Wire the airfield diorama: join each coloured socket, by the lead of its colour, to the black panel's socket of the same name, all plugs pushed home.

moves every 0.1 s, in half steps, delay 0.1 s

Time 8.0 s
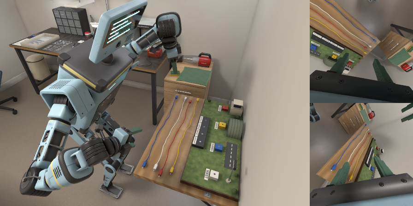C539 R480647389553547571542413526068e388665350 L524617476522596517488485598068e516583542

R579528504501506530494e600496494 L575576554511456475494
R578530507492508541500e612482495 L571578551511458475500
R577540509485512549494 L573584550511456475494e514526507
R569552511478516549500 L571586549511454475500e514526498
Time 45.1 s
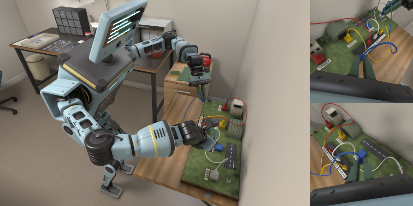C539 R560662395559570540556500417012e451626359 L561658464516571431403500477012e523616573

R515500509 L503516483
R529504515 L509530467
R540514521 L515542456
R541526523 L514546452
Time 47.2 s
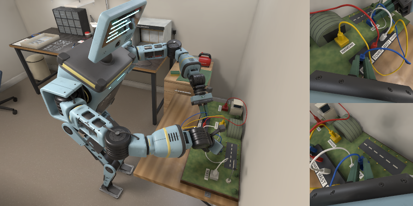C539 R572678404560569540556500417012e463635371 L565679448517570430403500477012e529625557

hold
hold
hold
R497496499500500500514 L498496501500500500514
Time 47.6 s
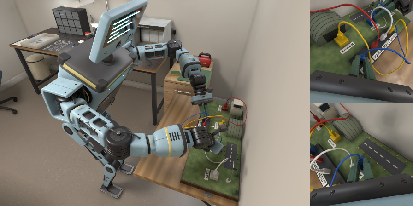C539 R572678404559570540556501417012e464635371 L565679448516571431403500477012e529624557

hold
hold
R500502500
R499500498 L502498504
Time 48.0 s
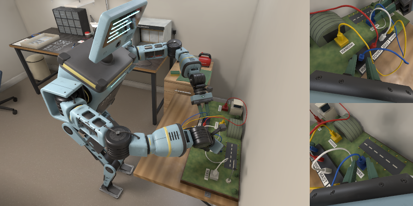C539 R572678404559570540556501417026e463634370 L565678448516570431403500477026e529624557

R484482490e483480481 L496482520
R466460478 L489460538
R450442472 L482442552
R440438470500500500514 L477434561500500500514
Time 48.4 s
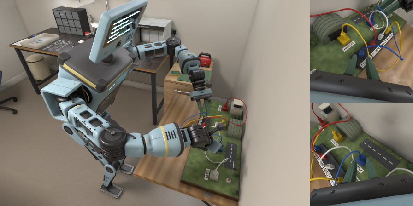C539 R567672400559570540556501417026e460631367 L563672453517571431403500477026e528622561

R438434471 L473432563
R437432473500500500525 L471432562500500500518e468468565
R436432476 L467434559
R438436480501500502507 L468438556501500502507
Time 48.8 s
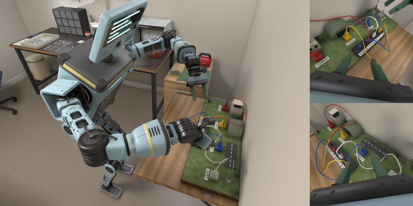C539 R554657394559570540555500417053e447623356 L558658467517570431403500476054e522616576

R447446484 L470446546
R458460490 L476458535
R478478495 L487476519500502500500
R493494499
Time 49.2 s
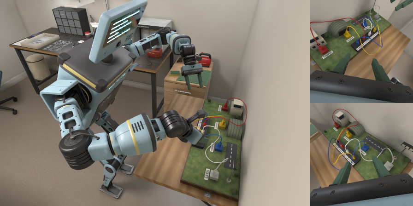C539 R543647391559570540555501417060e437618351 L552647476517571431403500476060e516613586

hold
hold
hold
hold
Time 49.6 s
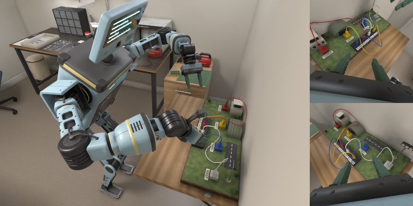C539 R543647391559570540555501417060e436618350 L552647476516571431403500477060e515613587

hold
hold
hold
hold
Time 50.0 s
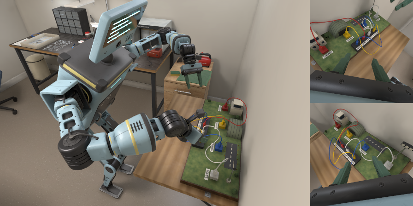C539 R543647391559570540555501417060e436618350 L552647476516571431403500477060e515613587

hold
hold
hold
hold
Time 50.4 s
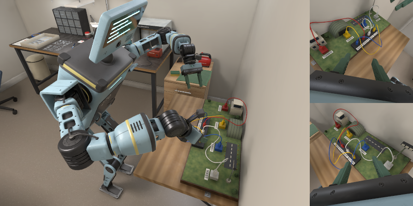C539 R543647391559570540555501417060e436618350 L552647476516571431403500477060e515613587

done
